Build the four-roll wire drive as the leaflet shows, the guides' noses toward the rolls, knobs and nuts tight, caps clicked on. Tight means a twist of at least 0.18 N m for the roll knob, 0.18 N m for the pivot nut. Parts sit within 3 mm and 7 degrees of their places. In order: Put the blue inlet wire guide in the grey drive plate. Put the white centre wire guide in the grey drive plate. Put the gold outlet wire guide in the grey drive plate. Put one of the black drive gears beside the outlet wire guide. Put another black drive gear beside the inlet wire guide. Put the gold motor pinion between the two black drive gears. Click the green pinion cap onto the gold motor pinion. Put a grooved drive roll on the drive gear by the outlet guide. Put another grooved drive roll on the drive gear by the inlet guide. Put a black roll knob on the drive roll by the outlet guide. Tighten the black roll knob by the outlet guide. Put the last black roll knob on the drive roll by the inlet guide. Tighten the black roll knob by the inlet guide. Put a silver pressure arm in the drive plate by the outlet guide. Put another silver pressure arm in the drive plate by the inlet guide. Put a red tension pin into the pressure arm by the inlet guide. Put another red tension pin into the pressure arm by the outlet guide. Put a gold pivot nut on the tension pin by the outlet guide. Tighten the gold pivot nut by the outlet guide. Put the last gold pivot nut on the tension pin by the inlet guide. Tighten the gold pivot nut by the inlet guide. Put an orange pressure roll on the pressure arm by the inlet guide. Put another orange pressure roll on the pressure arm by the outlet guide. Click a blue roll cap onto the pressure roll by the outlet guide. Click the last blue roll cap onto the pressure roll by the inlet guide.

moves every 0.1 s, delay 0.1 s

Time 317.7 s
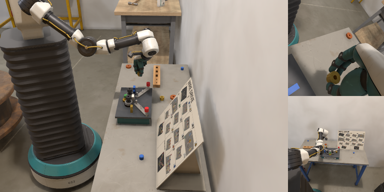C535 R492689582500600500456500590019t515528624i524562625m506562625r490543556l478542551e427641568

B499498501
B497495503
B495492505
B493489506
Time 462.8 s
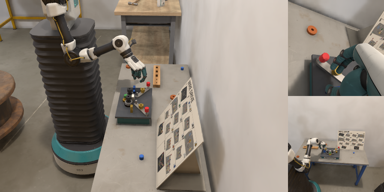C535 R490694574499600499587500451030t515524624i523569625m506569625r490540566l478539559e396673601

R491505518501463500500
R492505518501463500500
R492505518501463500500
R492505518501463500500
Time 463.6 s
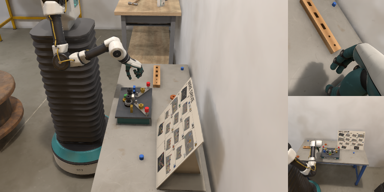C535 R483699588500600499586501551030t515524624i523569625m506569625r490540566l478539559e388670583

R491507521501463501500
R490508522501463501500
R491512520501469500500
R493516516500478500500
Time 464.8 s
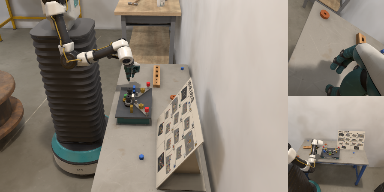C535 R478707600499600500530500595030t515524624i523569625m506569625r490540566l478539559e397670588

Rt500498500i500503501m500499499
Rt500489502i499514503m499488492
Rt500476502i496525502m499479476
Rt501472499i494527498m500477459
Rt500476497i494521496m502488462
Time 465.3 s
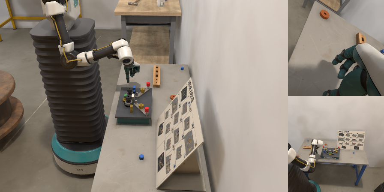C535 R478707600499600500531500595049t515506627i521590628m504551606r490540566l478539559e397670588

Ri495512497m501497477
hold
Rm500500497
hold
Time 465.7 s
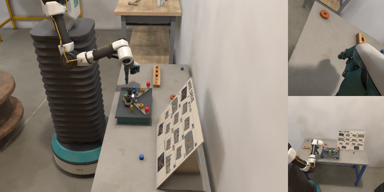C535 R478707600499600500531500595071t515488623i515604624m506543574r490540566l478539559e397670588

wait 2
B499501505
B496503516
B492505531
B488508545
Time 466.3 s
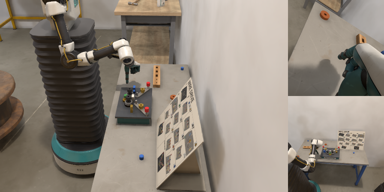C535 R478707602499600500529500596071t515488623i515604624m506543574r490540566l478539559e398670589

B485510556
B483511565
B482511570
R499499500 B482512572
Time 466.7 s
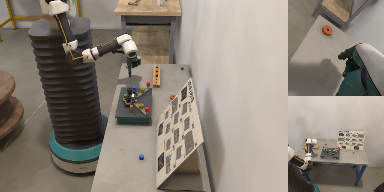C535 R480707623499600500513500599071t515488623i515604624m506543574r490540566l478539559e402670597

B481512572
B483511567
B484510561
B487509550
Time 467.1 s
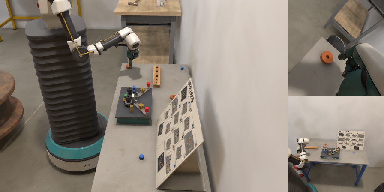C535 R476707650499600500491500600071t515488623i515604624m506543574r490540566l478539559e406670607

B490506537
B494504523
hold
hold
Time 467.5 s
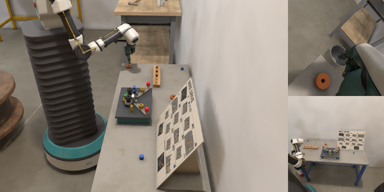C535 R472707664499600500479500598071t515488623i515604624m506543574r490540566l478539559e408670613

B500500500
hold
hold
hold
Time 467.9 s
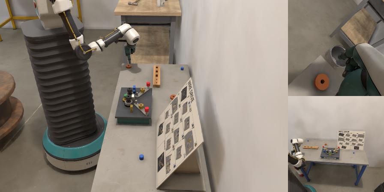C535 R472707664499600500479500598071t515488623i515604624m506543574r490540566l478539559e408670614

hold
hold
hold
R500498501t500508501i500495501
R500497501500500499500t500518501i500488501
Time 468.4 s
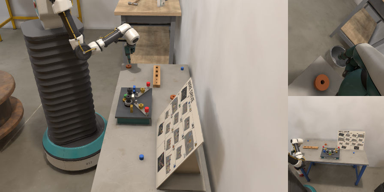C535 R472707664499600500479500598071t515488623i515604624m506543574r490540566l478539559e408670614

R500496501t500516501i500488500
R500496501t500514500i500492499
R500495501t500507500i500491499
R500495501t500507500i500494500
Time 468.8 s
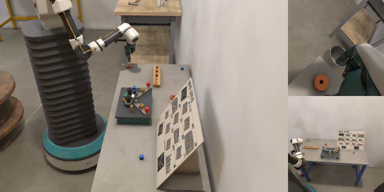C535 R472706664500600500479500598047t515505624i515590625m506543574r490540566l478539559e408670614

R500496501t500505500i500494500
R500496501t500503500i500496500
R500497501t501513499i501485499m500500498r500500498l501500499
R500499501t500504500i500495500m499500500r500500499l501500500
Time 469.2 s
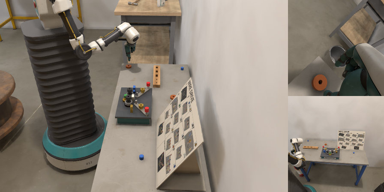C535 R472705664500600500479500598034t515513624i515582625m506543574r490540566l478539559e408670614

R500501501t501514498i501486498m500500498r500500498l500500498
R500502501t500494501i500506501m500500501r500500501l500500501
R500502501
R499503501i499509501
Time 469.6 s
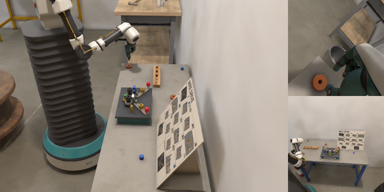C535 R473706665500600500479500598018t515524623i516571625m506543573r490540565l479539558e408670614

R499503501
R499503501
R500502501
R500502501
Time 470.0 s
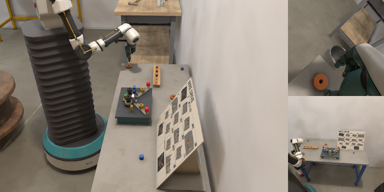C535 R473707665500600500479500598032t515515625i515579626m506543574r490540566l479539560e408670614

hold
hold
hold
R498507500
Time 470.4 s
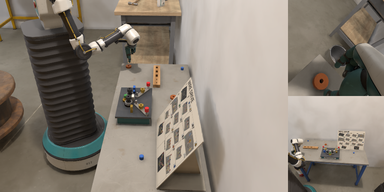C535 R473708665500600500479500598032t515514625i515579626m506543574r490540566l479539560e408670615

R498516500
R498524500501501500500
R498526500
R498524500500500500500
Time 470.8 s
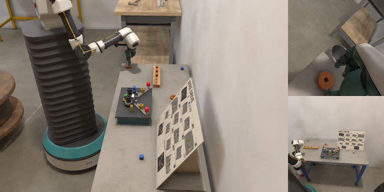C535 R473714665500600500480500598032t515514625i515579626m506543574r490540566l479539560e407671615

R499518501
R500509501
hold
hold
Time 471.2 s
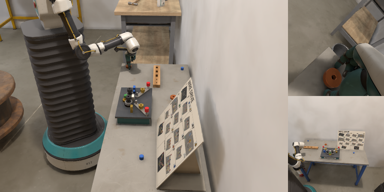C535 R472722665500600500480500598032t515514625i515579626m506543574r490540566l479539560e406671617

Rt499506500i500495500
hold
Ri500494500
Rt500506500i500494500
Ri500494500
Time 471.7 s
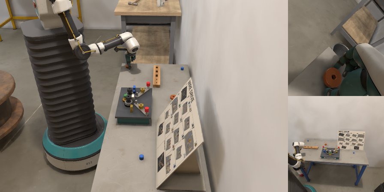C535 R472722664500600500480500598027t515517625i515576626m506543574r490540566l479539560e406671617

Rt500505500i500493500
Rt500506499i500498499
Rt500504499i500495499
Rt501509498i501490498m500500499r500500499l500500499
Rt501513497i502485497m500500497r500500497l500500497
R499498501t501514497i502485497l501500497
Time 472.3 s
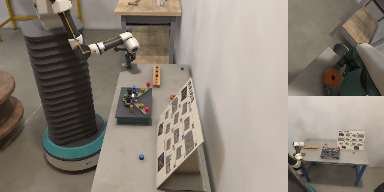C535 R473722664500600500480500598021t515521625i515571626m506543574r490540566l479539559e406671617

R499490500t501514497m500500497r500500497
R499479499m500500497r500500497l501501498
R501465497500499500500m500500497l500500498
R503455493500497500500m500500497r500500497l500500498
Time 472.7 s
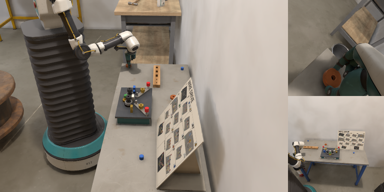C535 R472718664500600500480500598020t515522624i515571626m506543570r490540562l479540556e406671616

R507452488500494500500m500500497l500500498
R509453483499493500500m500500497r500501497l500501498
R510459481499493500500
R510465481500494500500m500501498r500501498l500501498
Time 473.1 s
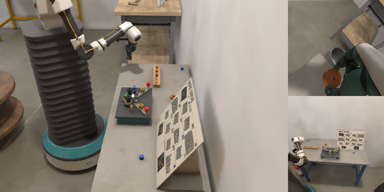C535 R475701660500600500473500596020t515522624i515571626m506544566r490540559l479540553e413667608

R508473484500496501500
R506480488500497501500
R503488494m500501499r499501499l500501499
hold
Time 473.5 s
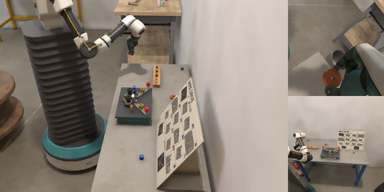C535 R478690653500600500467500594021t515522624i515571626m506545564r490541557l478541551e420661599

hold
hold
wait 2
R500499500
hold
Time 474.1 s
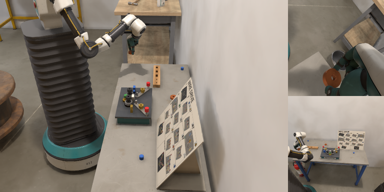C535 R479689652500600500466500594021t515522624i515571626m506545563r490542556l478542551e421660598

hold
hold
B500498498
B501491491
R499499500 B502482482
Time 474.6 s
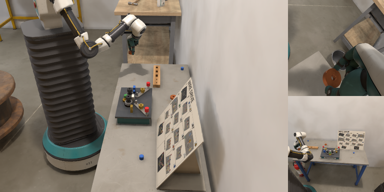C535 R479689651500600500467500594021t515522624i515571626m506545563r490542556l478542551e421660598

B503473474
B504465466
B504459459
B504454454
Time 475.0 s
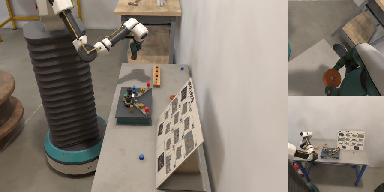C535 R484689630500600500475500597021t515522624i515571626m506545563r490542556l478542551e422660584

B504450451
B504449449
B504449448
B504452451
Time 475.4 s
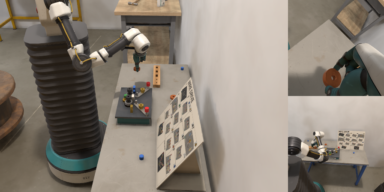C535 R488689592499600500490500600021t515522624i515571626m506545563r490542556l478542551e420660557

B504456456
B503461461
B503468468
B503476476
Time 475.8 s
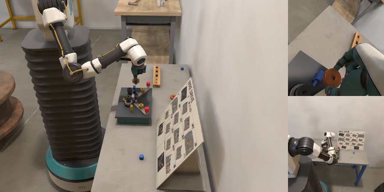C535 R487689560499600500503500600021t515522624i515571626m506545563r490542556l478542551e414660534

B502485486
B500494495
hold
hold
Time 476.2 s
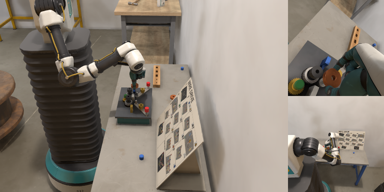C535 R486689551500600500507500600021t515522624i515571626m506545563r490542556l478542551e412661526

hold
hold
hold
hold
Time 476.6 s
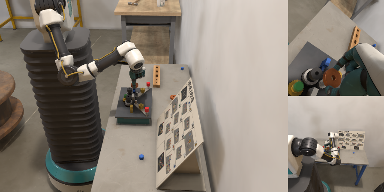C535 R486689552500600500507500600021t515522624i515571626m506545563r490542556l478542551e412660525

hold
hold
R504504503
R509510504500499499500
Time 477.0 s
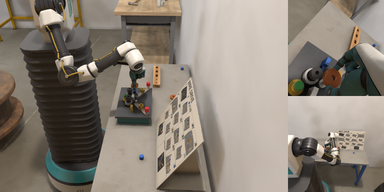C535 R486689552500600500507500600021t515522624i515571626m506545563r490542556l478542551e412660525

R508514504
R505515503500499500500
R501510501500499500500
hold
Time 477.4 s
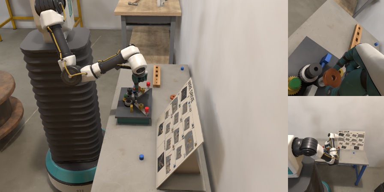C535 R489695553500600500505500600021t515522624i515571626m506545563r490542556l478542551e414662530

hold
hold
hold
R499499501
R500502502
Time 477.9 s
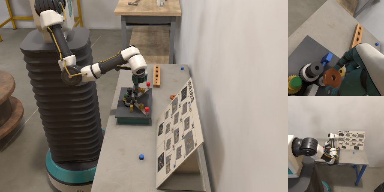C535 R489696553500600500505500600021t515522624i515571626m506545563r490542556l478542551e414662531

R500504502
R500505502
R499504501
R499504501
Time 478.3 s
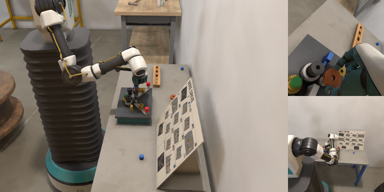C535 R489697553500600500505500600021t515522624i515571626m506545563r490542556l478542551e414663532

R499504501
R500505501
R500505501
R500504501
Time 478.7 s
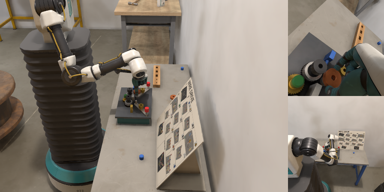C535 R489700553500600500505500600021t515522624i515571626m506545563r490542556l478542551e413664533

R499504501
R499504501
R499505501
R499505501
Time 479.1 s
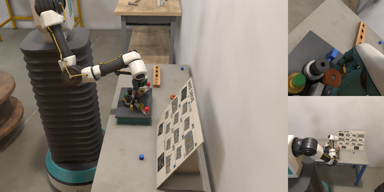C535 R489703553500600500505500600021t515522624i515571626m506545563r490542556l478542551e413664534

R499505501
hold
R500500501
hold
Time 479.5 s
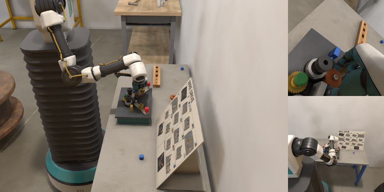C535 R489705553500600500505500600021t515522624i515571626m506545563r490542556l478542551e413664534

hold
R499500501t501510498i502489497r500501500
Rt500503499i500496499
R500499501t500499500i500501500r500499500
Rt500497500i500503500r500499500
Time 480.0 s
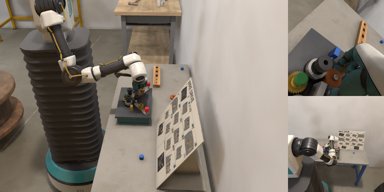C535 R489705553500600500505500600022t515521624i515571625m506545563r490543556l478542551e413664534

Rt500496500i500505500
Rt500492500i500509500m500499505r500500503l500498504
Rt500495500i500506500m500498507r500499504l500499503
Rt500498500m500498508r500499507l501498506
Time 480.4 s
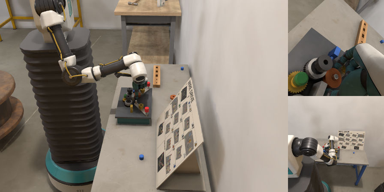C535 R489705553500600500505500600032t515515624i515579625m506544566r490541558l478541553e413664535

Rm500500506l501500503
R499498501r500500504l500500503
R499496501r500500502l500500502
R499485501499500500500m500500501r500500502
